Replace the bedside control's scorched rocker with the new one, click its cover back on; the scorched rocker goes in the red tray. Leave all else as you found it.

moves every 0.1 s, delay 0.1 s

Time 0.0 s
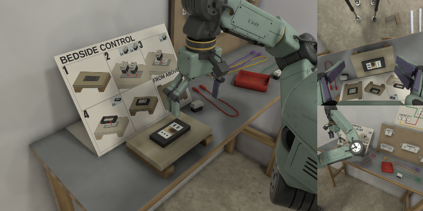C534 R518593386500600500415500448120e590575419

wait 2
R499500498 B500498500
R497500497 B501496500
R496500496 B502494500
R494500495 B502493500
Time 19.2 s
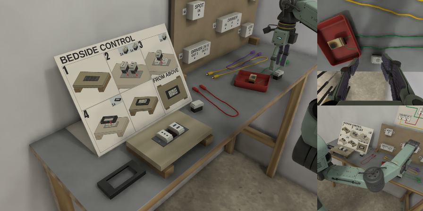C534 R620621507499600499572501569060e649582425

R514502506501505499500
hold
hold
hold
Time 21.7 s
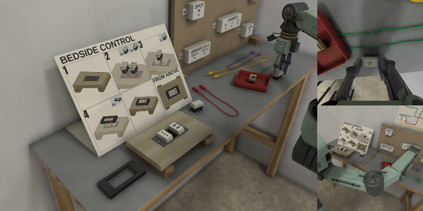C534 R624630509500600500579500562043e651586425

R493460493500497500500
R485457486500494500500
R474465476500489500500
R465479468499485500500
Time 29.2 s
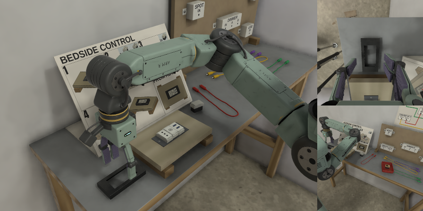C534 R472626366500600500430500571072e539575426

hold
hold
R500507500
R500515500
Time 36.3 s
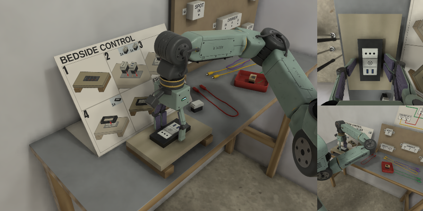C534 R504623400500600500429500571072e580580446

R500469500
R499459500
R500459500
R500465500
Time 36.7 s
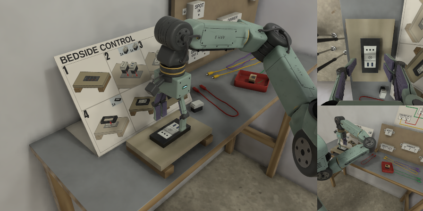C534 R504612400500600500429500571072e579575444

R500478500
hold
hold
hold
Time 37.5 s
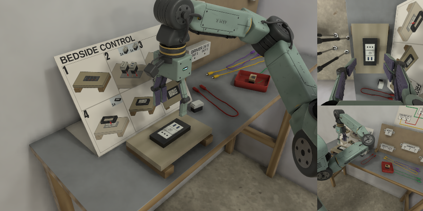C534 R504602400500600500429500571072e579570442

hold
hold
hold
hold
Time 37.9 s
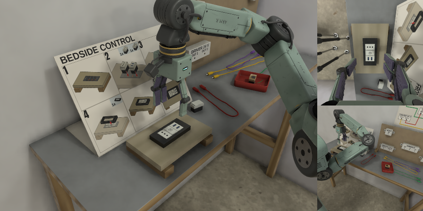C534 R504602400500600500429500571072e579570442

done
